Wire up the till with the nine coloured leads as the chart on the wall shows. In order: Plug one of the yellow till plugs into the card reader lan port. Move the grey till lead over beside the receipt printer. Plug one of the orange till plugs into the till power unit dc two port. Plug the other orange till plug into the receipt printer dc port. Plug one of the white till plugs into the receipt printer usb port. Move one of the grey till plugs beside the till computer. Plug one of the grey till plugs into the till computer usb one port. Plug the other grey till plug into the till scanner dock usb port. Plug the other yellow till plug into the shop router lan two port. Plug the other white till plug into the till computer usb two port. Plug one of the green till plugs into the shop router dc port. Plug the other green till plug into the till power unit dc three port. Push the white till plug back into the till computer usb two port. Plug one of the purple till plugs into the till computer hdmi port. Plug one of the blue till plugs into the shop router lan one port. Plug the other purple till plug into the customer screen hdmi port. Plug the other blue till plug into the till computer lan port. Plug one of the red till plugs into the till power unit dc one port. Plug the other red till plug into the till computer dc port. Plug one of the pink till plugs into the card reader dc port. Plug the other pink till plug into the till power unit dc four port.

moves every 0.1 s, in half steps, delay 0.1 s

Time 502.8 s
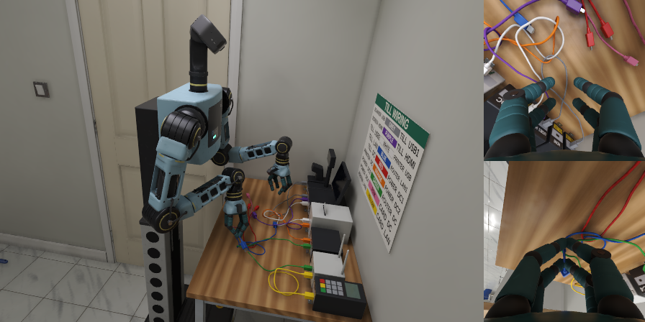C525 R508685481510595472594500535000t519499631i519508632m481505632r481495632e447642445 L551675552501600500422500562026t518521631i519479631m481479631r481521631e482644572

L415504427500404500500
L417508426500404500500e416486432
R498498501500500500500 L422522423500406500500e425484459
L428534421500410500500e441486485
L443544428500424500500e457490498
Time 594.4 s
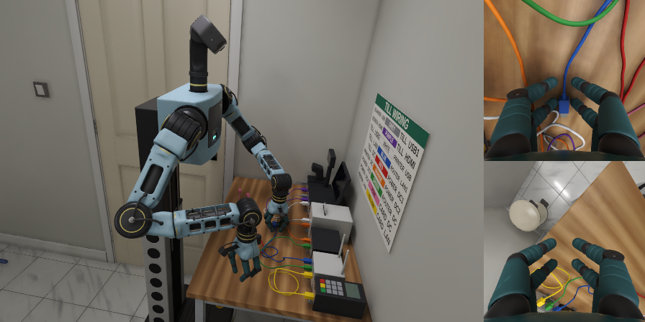C525 R515678426500600500444500583022t518481631i519519631m481519631r481481631e439625412 L550699514500600500400500492017t519516631i519484631m481484631r481516631e522629583

Lt500495500i500505500m500501499r500499500
Lt500495500i500505500m500501499r500501500
Lt500495500i500505500r500500499
Lt500495500i500505500
Lt500495500i500505500
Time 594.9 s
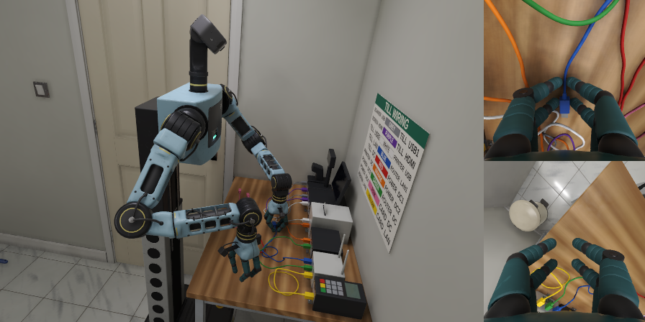C525 R515678426500600500444500583022t518481631i519519631m481519631r481481631e439625412 L550699514500600500400500492002t519509631i519491631m481485631r481517631e522629583

Lt500495500i500506500
Lt500494499i500507499
Lt500493497i500510496m500508497r500493498
Lt500481490i500527484m500525488r500475489
Lt500472481i500539469m500538475r500462476
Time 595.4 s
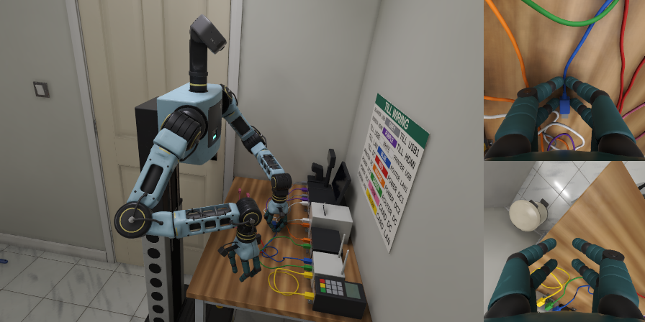C525 R515678426500600500444500583022t518481631i519519631m481519631r481481631e439625412 L550698514500600500400500492000t519507632i519492632m481487631r481515631e522629584

Lt500469478i500543464m500541470r500459471
hold
Li500541465
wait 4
L496486505500502500500e507492507
L495464511500504500500
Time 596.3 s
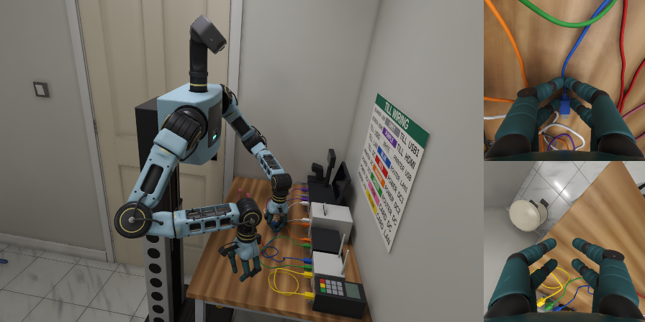C525 R515678426500600500444500583022t518481631i519519631m481519631r481481631e439625412 L550698514500600500400500493000t519506631i519493632m481488630r481514631e522628584

L495444525500516500500
L500434546500536500500
L507436566500560500500
L513446579500578500500
L523460582500588500500
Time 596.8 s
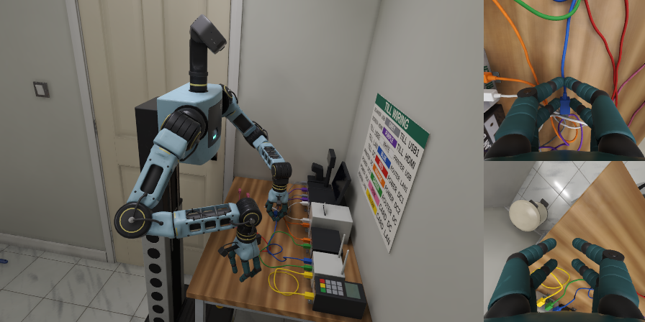C525 R515678426500600500444500583022t518481631i519519631m481519631r481481631e439625412 L551686523501600500402501521000t519506631i519493632m481488630r481514631e525622595

L530474579501594502500
L533484572501590502500
L533490562501580502500
L526494548500560500500
L515496529500536500500
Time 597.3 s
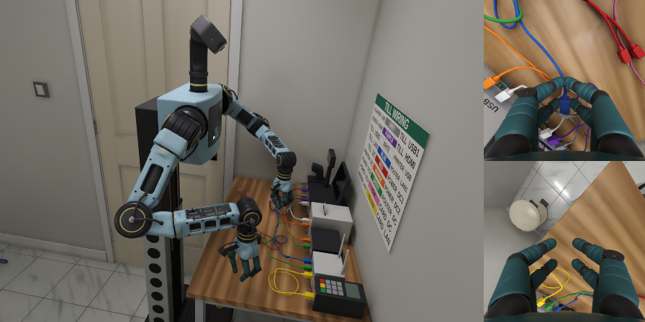C525 R515678426500600500444500583022t518481631i519519631m481519631r481481631e439625412 L557683536500600499431500572000t519506631i519493632m481488630r481514631e526614605

hold
L501500504
hold
L498500501502500499500
hold
hold
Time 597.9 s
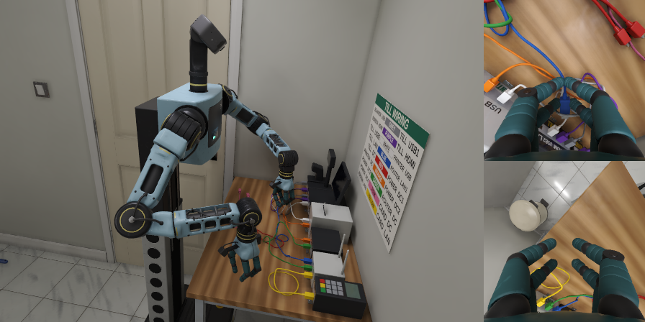C525 R515678426500600500444500583022t518481631i519519631m481519631r481481631e439625412 L558683538500600500436500577000t519506631i519493632m481488630r481514631e526613606

L489500495487500516500
L483502490472500534500
L477502484458500548500
L474502479453500555500
L475502478451500556500
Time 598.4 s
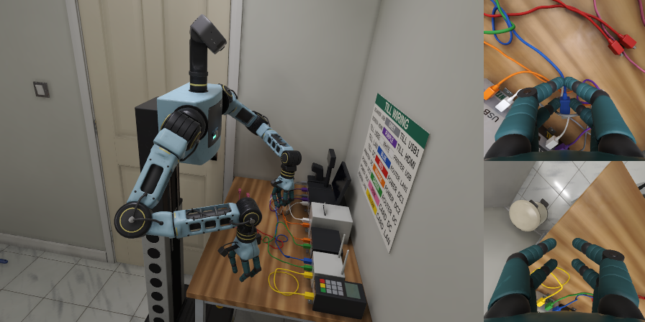C525 R515678426500600500444500583022t518481631i519519631m481519631r481481631e439625412 L555683536482597486436499577000t519506631i519493632m481488630r481514631e524614607

L476502480455500551500
L483500485468500534500t500471480e499510488
L490500492
hold
hold
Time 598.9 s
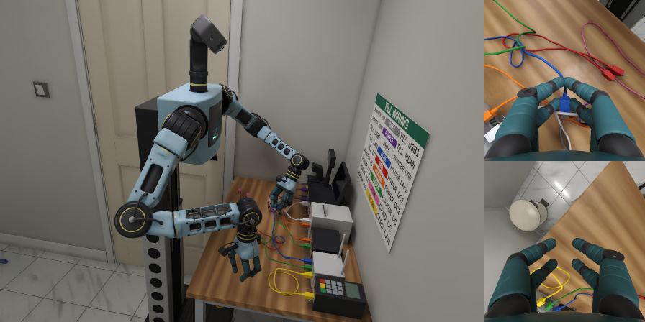C525 R515678426500600500444500583022t518481631i519519631m481519631r481481631e439624412 L551683532457583464436500577000t519505631i519493631m481488630r481514631e524616605

hold
L484502494530500467500
L473504485551500440500
L466502475534500457500
L466502472496498501500
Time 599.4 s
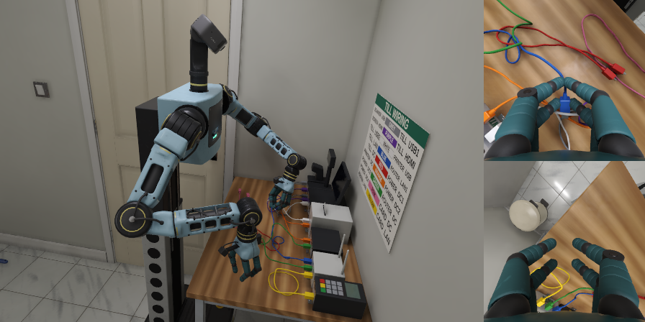C525 R515678426500600500444500583022t518481631i519519631m481519631r481481631e439624412 L549684531473594480437499578000t519505631i519494631m481488630r481514631e525614606

L466506475464498539500
L469510480451500556500
L472510481449500557500
L476508483453500552500
L481504486469498536500
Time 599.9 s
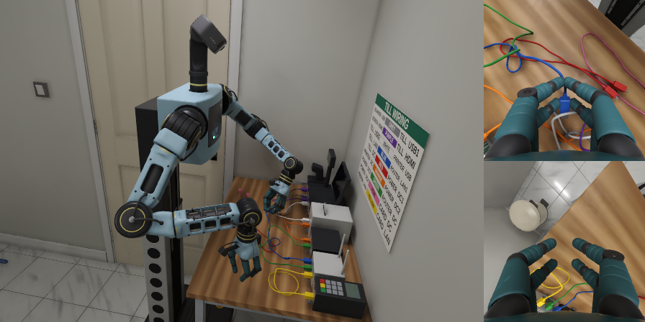C525 R515678426500600500444500583022t518481631i519519631m481519631r481481631e439624412 L541686525448574458437500577000t519505631i519494631m481488630r481514631e522619603

hold
hold
L497500499
hold
hold
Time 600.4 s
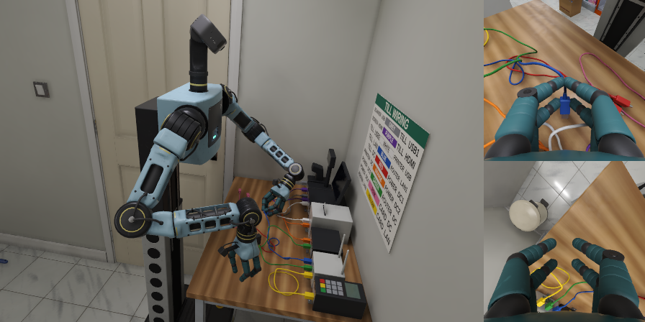C525 R515678426500600500444500583022t518481631i519519631m481519631r481481631e439624412 L540686524442566452436500577000t519505631i519494631m481488630r481514631e521621601

L494476499510504486500
L492452498521510471500
L500438507533518453500
L514442520541528443500
L532460536542536434500
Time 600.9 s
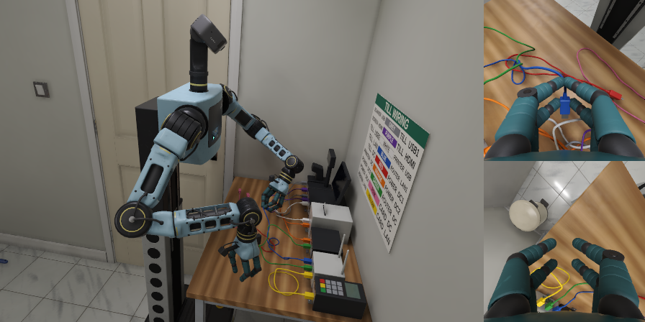C525 R515678426500600500444500583022t518481631i519519631m481519631r481481631e439624412 L540678525455584468443501582000t519505631i519494631m481488630r481514631e524615605

L547478547538544432500
L565496559530552435500
L577508566523558442500
L586518572516562457500
L589528572508564470500
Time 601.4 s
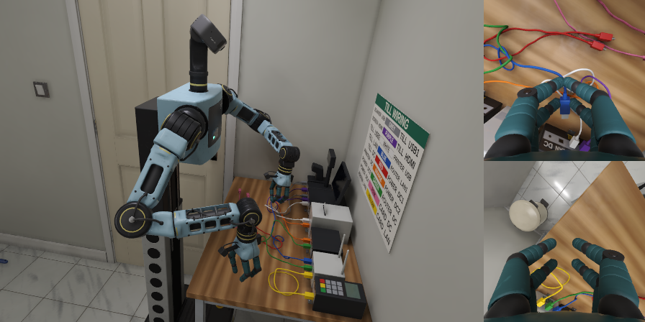C525 R515678426500600500444500583022t518481631i519519631m481519631r481481631e439624412 L554678537491599497476501597000t519505631i519494631m481488630r481514631e528609608

L592540565504560481500
L587552559503556486500
L574556544502544492500
L557554529501532494500
L536538517
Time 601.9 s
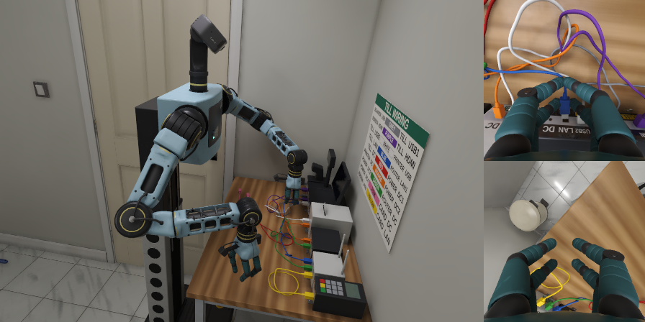C525 R515678426500600500444500583022t518481631i519519631m481519631r481481631e439624412 L571687548499600500512500599000t519505631i519494631m481488630r481514631e529608607

hold
hold
hold
hold
hold
L497500499e489520498
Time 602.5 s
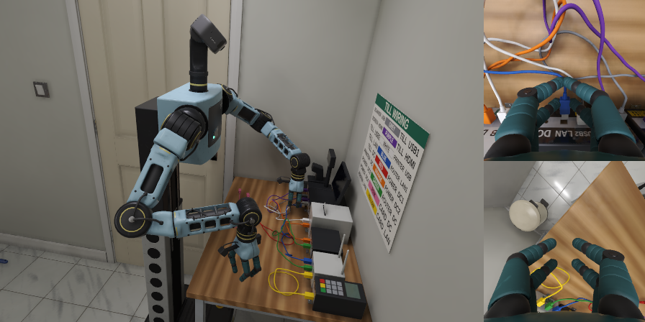C525 R515678426500600500444500583022t518481631i519519631m481519631r481481631e439624412 L574690549500600500515500599000t519505631i519494631m481488630r481514631e529609605

Le473544492
Le458564485
Le450572476
L498500504e445574470
Le443574459
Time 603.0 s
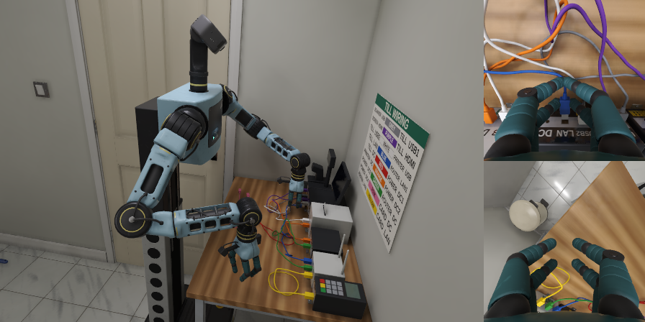C525 R515678426500600500444500583022t518481631i519519631m481519631r481481631e439624412 L574690548500600499516501599000t519505631i519494631m481488630r481514631e521620603

L498502504502500499500e443574449
Li500540466e441570439
Le443566428
Le444558419
Le459542434
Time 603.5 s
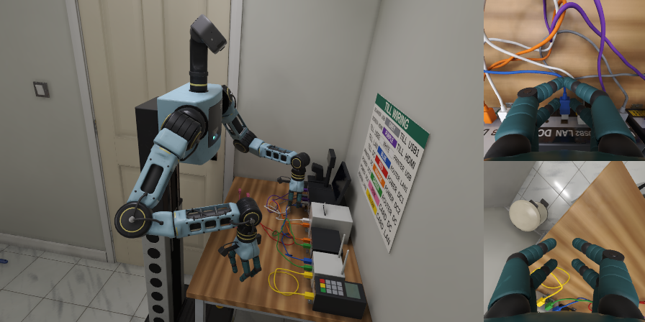C525 R515678426500600500444500583022t518481631i519519631m481519631r481481631e439625412 L574690548500600499516501599000t519504631i519495631m481488630r481514631e510634590

hold
hold
hold
hold
hold
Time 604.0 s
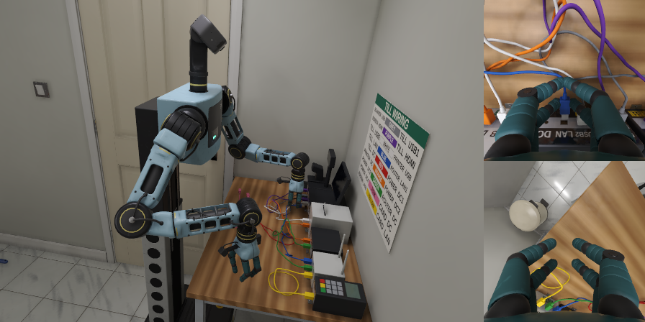C525 R515678426500600500444500583022t518481631i519519631m481519631r481481631e439625412 L574690549500600500516500599000t519504631i519495631m481488630r481514631e506637585

L507500500502502506500
L516500499502504513500
L519498496502502513500
L518498497
hold
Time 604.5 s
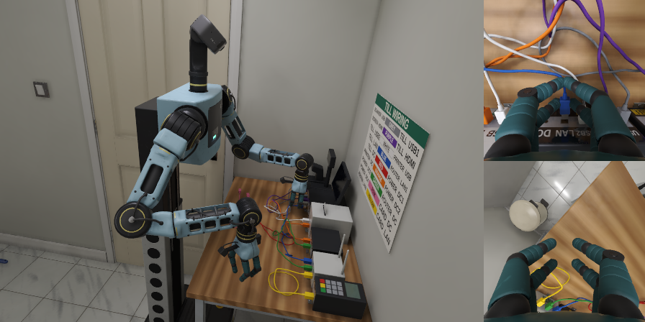C525 R515678426500600500444500583022t518481631i519519631m481519631r481481631e439625412 L576690548494600501517500599000t519504631i519495631m481488630r481514631e512635583

hold
hold
hold
hold
hold
L500498500
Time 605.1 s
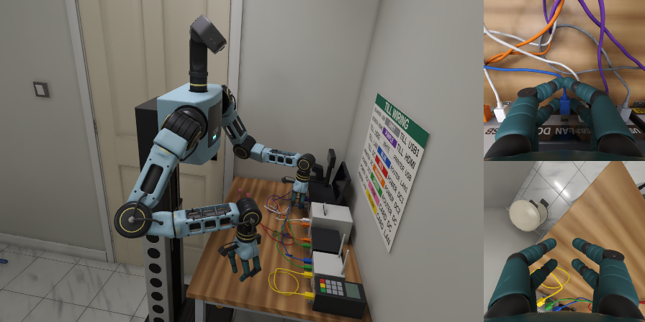C525 R515678426500600500444500583022t518481631i519519631m481519631r481481631e439625412 L577690548494600501517500599000t519504631i519495631m481488630r481514631e512635582

L500498500
L503498501
L506500501
L509500499
L512498499
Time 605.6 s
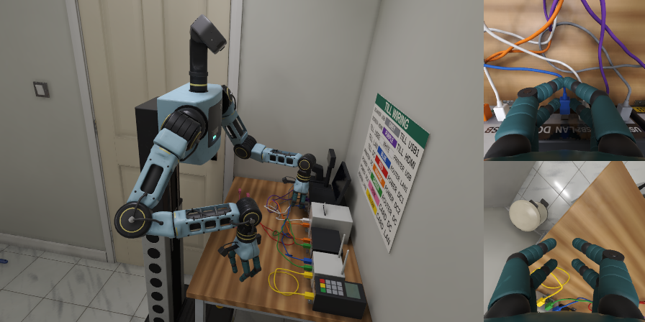C525 R515678426500600500444500583022t518481631i519519631m481519631r481481631e439625412 L578690548494600501517500599000t519504630i519495631m481488630r481514631e513635582

L512498499
L510498500
L513498501
L514498500
L517498500
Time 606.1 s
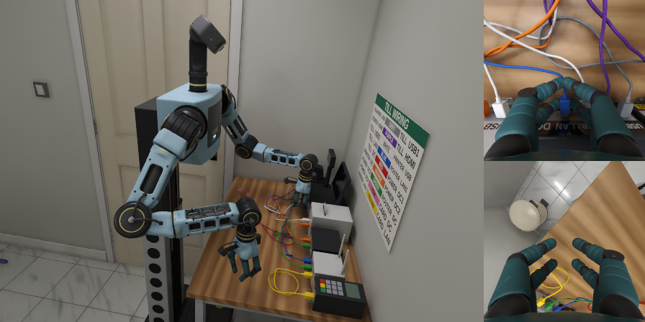C525 R514678426500600500444500583022t518481631i519519631m481519631r481481631e439625412 L580690547493600501517500599000t519504630i519495631m481488630r481514631e515634580

L516498499
L519498499t499473481
L520498498
hold
hold
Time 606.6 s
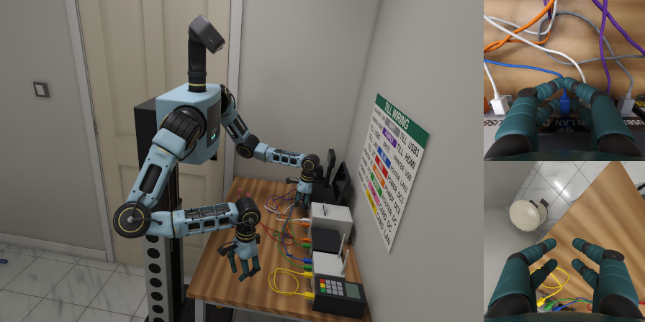C525 R514678426500600500444500583022t518481631i519519631m481519631r481481631e439625412 L582690547493600501517500599000t519504630i519495631m481488630r481514631e517633579

L512498499
hold
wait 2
L506498501t500476483i500536471m500537474r500463475
L498498501t500490493i500519487m500522488r500477488
Lt500508499i500496498m500501498r500497498
